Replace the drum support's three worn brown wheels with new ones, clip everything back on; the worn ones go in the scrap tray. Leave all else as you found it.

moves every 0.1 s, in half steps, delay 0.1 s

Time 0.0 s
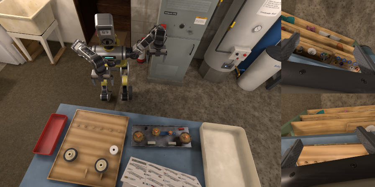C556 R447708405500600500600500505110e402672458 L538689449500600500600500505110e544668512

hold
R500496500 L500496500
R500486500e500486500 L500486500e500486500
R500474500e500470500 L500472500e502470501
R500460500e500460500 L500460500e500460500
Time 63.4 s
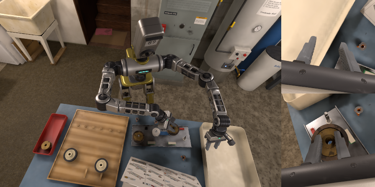C556 R568719331569570479466505406026e459679353 L621724304501590457402493482048e616676399

R490484489521520482500 L455480507490502534500
R490482489522520483500 L452478508489502536500
R490482489522520483500 L452478508491504537500
R490484489522520483500 L452480508491504537500
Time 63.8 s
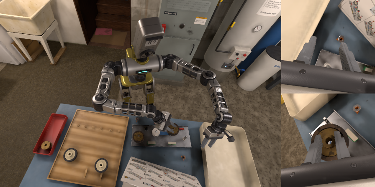C556 R565715329574564478454524415026e454680353 L611720305477584451407466485048e621678404

R490484489522520481500 L454478506491502537500
R490482486521522482500 L455476507492502535500
R490482486522522483500 L454478509492504535500
R490482489522520483500 L454478509491504537500
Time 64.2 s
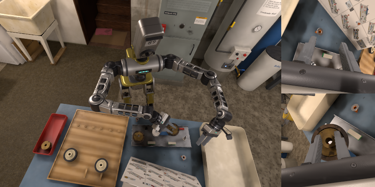C556 R563712326578557476446545429026e450682353 L600715307455571446420441490048e625682408

R490482489522520483500 L457476508489502536500
R490482486522520483500e485502502 L457474508489502536500
R490484486521520482500e483498504 L456474510491504537500
R490484486521522482500e483500504 L457474508491504537500
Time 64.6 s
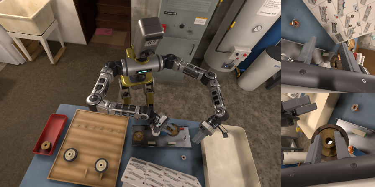C556 R561708323582551473443563447026e446683354 L590709309436552443439421497048e629688412

R489482488523522482500 L457476508491502537500
R489482488523520482500 L457474508491502537500
R490484486522520483500 L459474509489504536500
R490482486522520483500 L459474509489504536500
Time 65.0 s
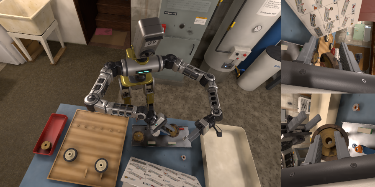C556 R558704321583545468446578469026e443684354 L581704311424528441464407503048e630695414

R489484488522522483500 L460474510491502537500
R487484487521522482500 L460472510492502535500
R488482485521520482500 L460474510490504534500
R490482486523520482500 L461476509490504534500
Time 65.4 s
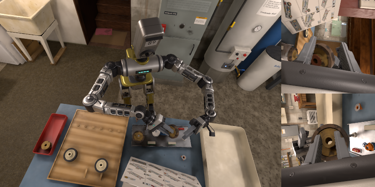C556 R556700318583540461454588491026e440687355 L572697313419502442490401511048e630704416

R489486488523522482500 L472482506493502526500
R487484487521522482500 L482488505497500517500
R488484485522520483500 L493492503497500508500
R488482485522520483500
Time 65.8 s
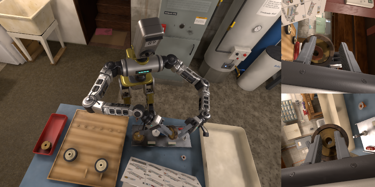C556 R553697315581536454467593513026e439690355 L566694315419485443507401515048e628712415

R487484487522520483500
R489486488520520484500e496502500
R492490490515514488500
R496494495509508494500
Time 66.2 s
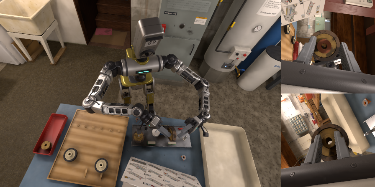C556 R551694312578534448481593532026e439692355 L567694314419485443508402516048e628712415

R497496498505504496500
R500498500
hold
hold
L489500498
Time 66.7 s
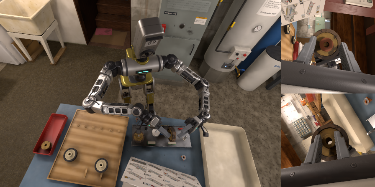C556 R550693311578533447485592535026e439692355 L567694314419485443508402516048e628712415

L481498497
L474496496
L473496495
L474498496
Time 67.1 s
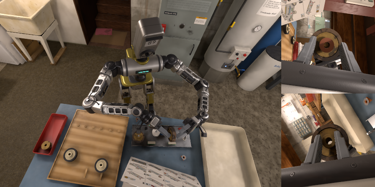C556 R550693311578533447484592535026e439692355 L563693314419485444508402516048e627712414

L481500497
L489500498
hold
hold
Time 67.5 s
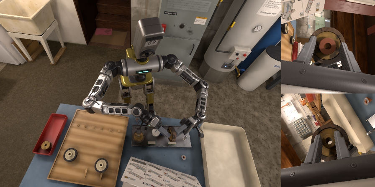C556 R550693311578533447484592535026e439692355 L559693313419485444507402516048e626712412

L500500500500500500472
hold
hold
hold
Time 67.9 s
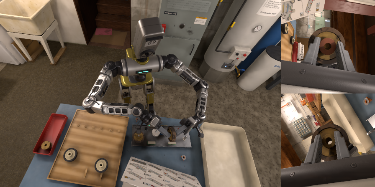C556 R550693311578533447484592535026e439692355 L559693313419485444507402516032e625712412

L504500500
L517502503
L532504506e512492515
L542510508502500494500
